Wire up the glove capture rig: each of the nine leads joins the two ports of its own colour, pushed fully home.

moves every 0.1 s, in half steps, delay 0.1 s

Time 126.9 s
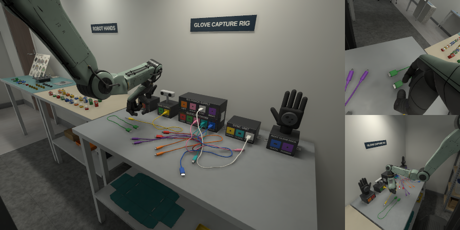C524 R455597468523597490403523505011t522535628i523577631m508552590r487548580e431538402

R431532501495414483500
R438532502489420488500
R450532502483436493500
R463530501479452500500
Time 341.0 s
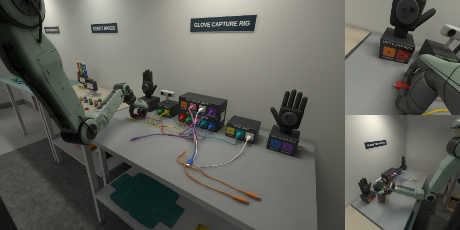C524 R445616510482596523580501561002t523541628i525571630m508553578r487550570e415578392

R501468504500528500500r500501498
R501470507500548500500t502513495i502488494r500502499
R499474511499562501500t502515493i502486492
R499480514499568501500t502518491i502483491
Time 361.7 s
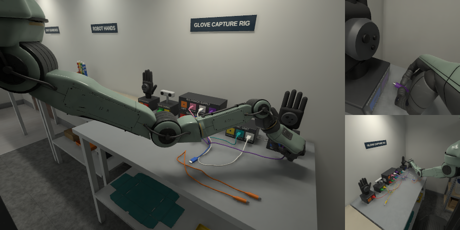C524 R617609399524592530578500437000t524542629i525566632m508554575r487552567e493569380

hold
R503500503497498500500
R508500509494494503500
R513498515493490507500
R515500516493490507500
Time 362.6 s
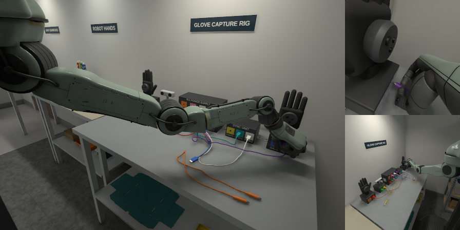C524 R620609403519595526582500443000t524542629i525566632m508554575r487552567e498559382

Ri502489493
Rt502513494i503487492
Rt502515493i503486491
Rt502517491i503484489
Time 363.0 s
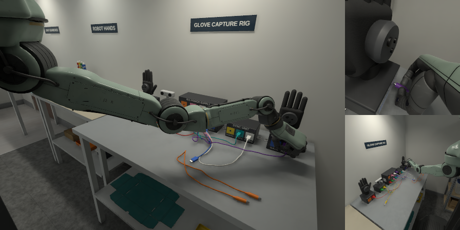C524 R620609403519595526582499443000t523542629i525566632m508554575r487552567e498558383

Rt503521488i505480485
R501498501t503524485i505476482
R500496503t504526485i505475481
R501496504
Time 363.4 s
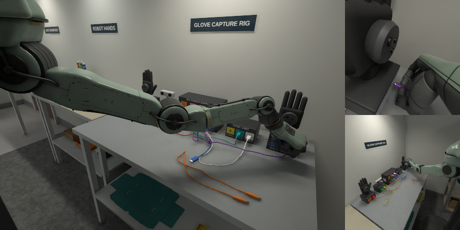C524 R620609403519595526582499442000t523543629i525566632m508554575r487552567e498558383

R504496504
R505496509500502500500
R508496515
R509496519500504500500
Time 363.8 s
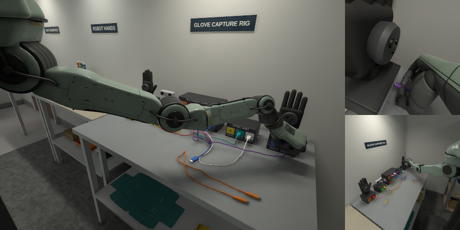C524 R621609404519595526581500442000t523543629i525566632m508554575r487552567e499557383

R507496520
R509496522501502499500
R506498519
Rt505525484i506475481
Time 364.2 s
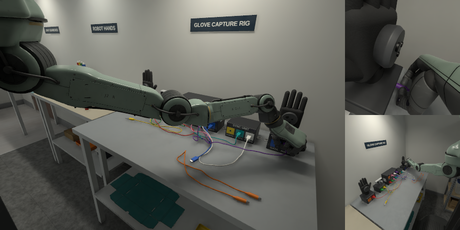C524 R621609405519595525580500440000t521543629i525566632m508554575r487552567e501552385

R506498519
hold
R505498517
hold
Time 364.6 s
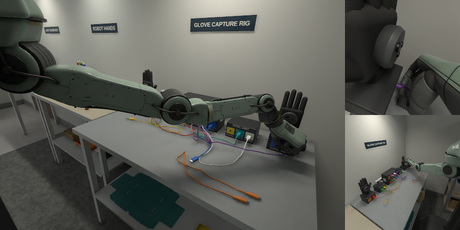C524 R622609405519595525580500440000t521543629i525566632m508554575r487552567e501551385

hold
R504498513t504519489i505480487
R502498509t501507497i501492496
R500498506500500500500t500499500i500499500
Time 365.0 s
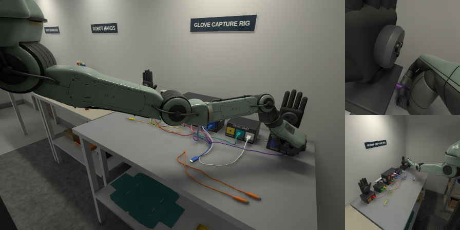C524 R622608405519595526580500440000t521543629i524566632m508554575r487552567e501552385

R499500501i500501500
Rt500499500
Rt500499500i500501500
R497502500t500496500i500503500
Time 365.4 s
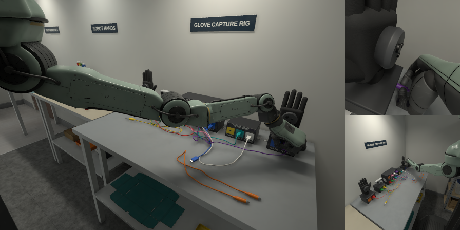C524 R621608405520595526580500440000t521542629i524568632m508554575r487552567e500554385

R499502499t501492501i499508499m500499504r500499504
Rt501494500i499509498m500498508r500499506
Rt501498500i499506498m500498509r500499506
R500498500t501502499i500501499m500499509r500499507
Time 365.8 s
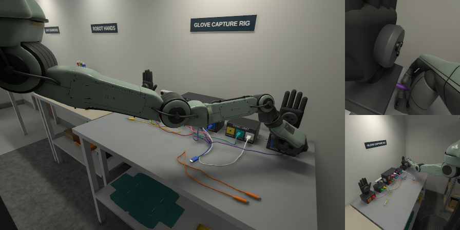C524 R621609405519595526580500440010t521536629i523576631m508553581r487550572e500554384

R500498503i500498500r500499506
Rm500501504r500498505
Rt500501500r500499503
hold
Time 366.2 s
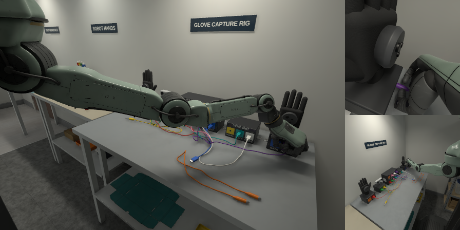C524 R621608405519595526580500440007t522538628i524575631m508553589r487548579e500554385

hold
R497494497
R493486493
R482478483500506500500
R472472474501510499500
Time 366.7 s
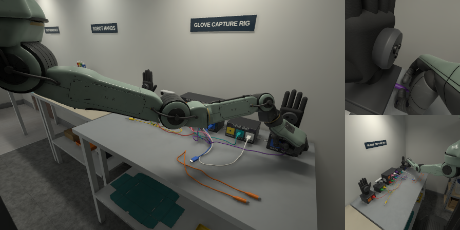C524 R621607404519595526580500440007t522538628i524575631m508553589r487548580e499556384

R458470465503514500500
R450470459501518501500
R446472455501520501500
R439474450503522500500
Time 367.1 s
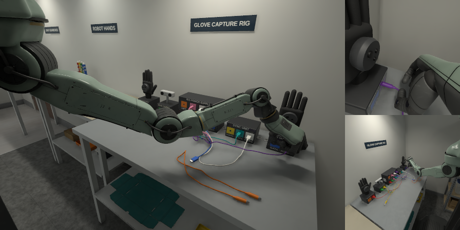C524 R612600397523594525573500432007t522538628i524575631m508553589r487548580e493569382

R435474448503524500500
R446480457501520501500
R465488473500514503500
R482496486500508503500
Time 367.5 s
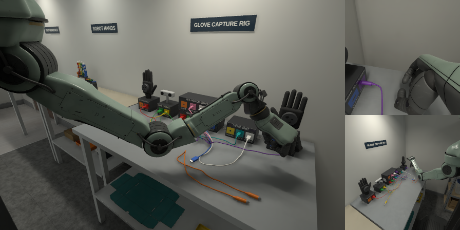C524 R600595387528593523561501421007t522538628i524575631m508553589r487548580e486579379

hold
hold
R500498500
hold
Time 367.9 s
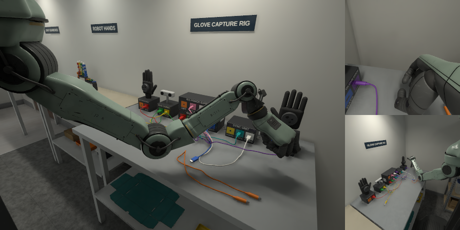C524 R597594385527594522558502419007t522538628i524575631m508553589r487548580e486580379

hold
hold
R500500500e497496500
R500502500e496492498
Re493488498
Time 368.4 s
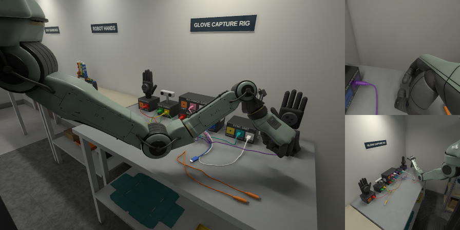C524 R597594385527594522558502419007t522538628i524575631m508553589r487548580e486580379

Re490484498
Re490480498
Re489476497
Re489474497
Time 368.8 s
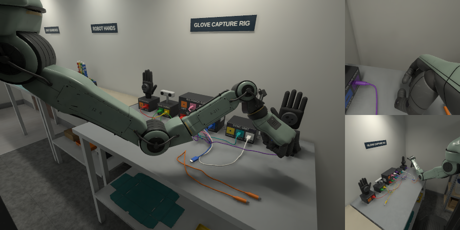C524 R597594385527594522558502419007t522538628i524575631m508553589r487548580e484576378

Re489472497
Re489474497
R500500500e490474498
Re493476498
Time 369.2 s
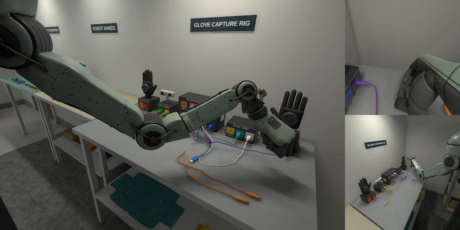C524 R597594385527594522558502419007t522538628i524575631m508553589r487548580e481570378

R500498500e493480498
Re494484500
Re496488498
hold
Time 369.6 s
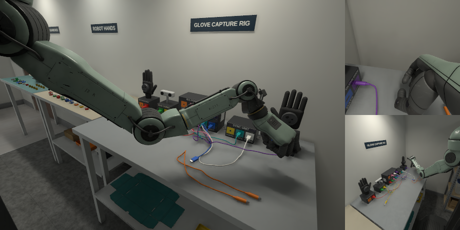C524 R598594385527594522558502419007t522538628i524575631m508553589r487548580e480565377

hold
hold
hold
R486496494500506500500
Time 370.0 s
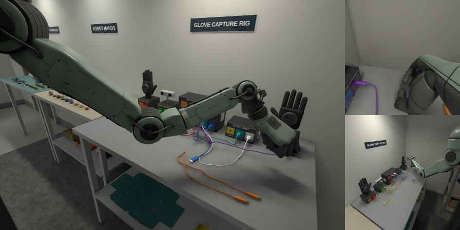C524 R597594385527594522558502419007t522538628i524575631m508553589r487548580e480565377

R470496484501514499500
R446498470503526497500
R424500458504538499500
R407500447506548497500
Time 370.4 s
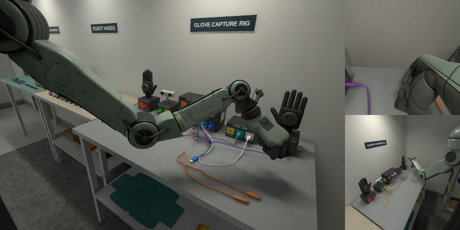C524 R589594380532593519545503411007t522538628i524575631m508553589r487548580e475569377

R396504441506556497500
R393514438504556499500
R396524438503554497500
R401536438501550499500
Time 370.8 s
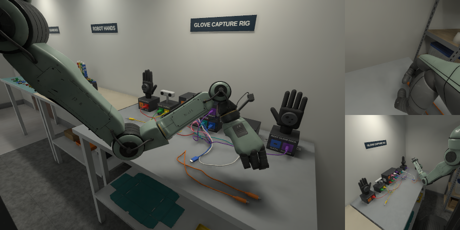C524 R567595367540591508507506400007t522538628i524575631m508553589r487548580e463579375

R411546440501544499500
R429550451501534499500
R448546466500526500500
R470534481499516501500
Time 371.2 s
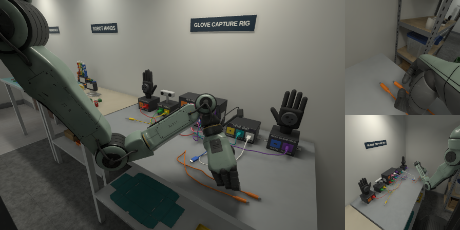C524 R549605355543590498478508403007t522538628i524575631m508553589r487548580e451586371

R486522491499508501500
R496510496
R499504499
hold
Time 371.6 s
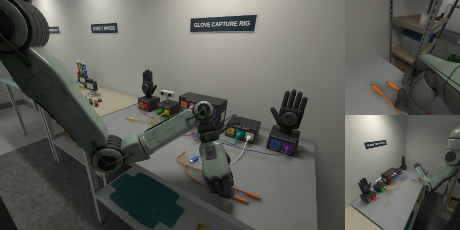C524 R546609353543590495472508404007t522538628i524575631m508553589r487548580e448588370

hold
R506502497499506501500t500497500i500503500
R513506494496514501500
R523512490493522504500
R528514489490526507500
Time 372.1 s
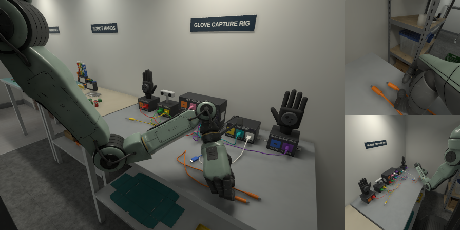C524 R547610352542590491467506406010t522536628i524577631m508553589r487548580e450586370

R523516490491520505500
R516518494494514503500
R507518496
R503516497
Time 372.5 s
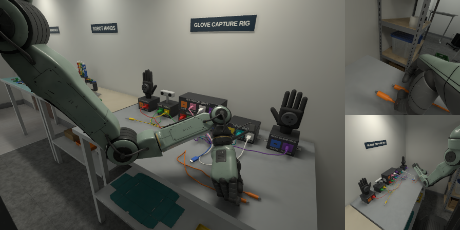C524 R552614349536591479453499412011t522535628i524578631m508553589r487548580e460581373

R501512499
R501508499
hold
hold
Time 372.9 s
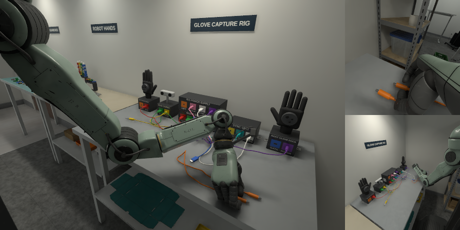C524 R553617349536591479452499412011t522535628i524578631m508553589r487548580e460581372

hold
Rt500500501
hold
Rt500502500i500498500
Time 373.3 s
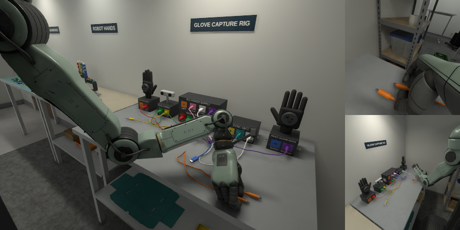C524 R553617349536591479453499412011t522535629i524578631m508553589r487548580e460581372

Rt500505500i500495500
hold
Rt500503500i501495500
Ri501495500
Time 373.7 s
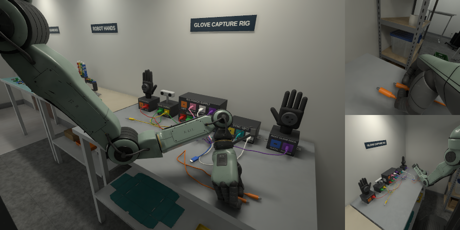C524 R553617349536591479453499412005t522539629i524573631m508553589r487548580e460581372

Rt500501500i501495500
Rt500502500i500495500
Rt500504500i500495500
Rt500504500i500501500
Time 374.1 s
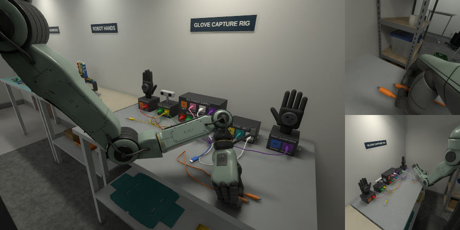C524 R553617349536591479452499412001t522540629i525568631m508553589r487548580e460581372

Rt500502499i501497499
Rt501508496i502492496m500499498r500500497
Rt501512494i502487493m500500496r500500496
Rt501513493i502487492
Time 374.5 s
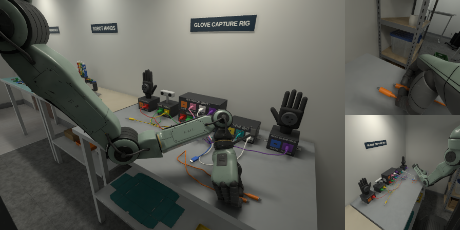C524 R553617349536591479452499412000t523542629i525566631m508552588r487549578e460581372

Rt501511495i502489494m500500496r500500497
Rt501507497i502492497m500500496r500500497
Rt500506497i501494497r500500497
Ri501493497m500500496r500501497
